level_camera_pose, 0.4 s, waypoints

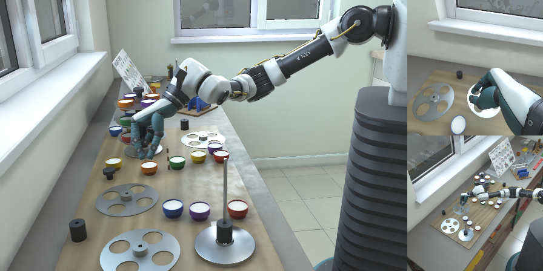R -140 341 764, -3 87 -50, -100 -1 5, 0, tips 15 37 125, 16 56 126, 7 43 74, -10 40 66, -21 39 59. Base. Camera 504, 0 36 93, 100 1 0
R465585441497587450400499505000t500500500i500500500m500500500r500500500l500500500 B500500500

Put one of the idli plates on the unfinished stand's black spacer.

R461591444498587450400500503034t500476500i499526500
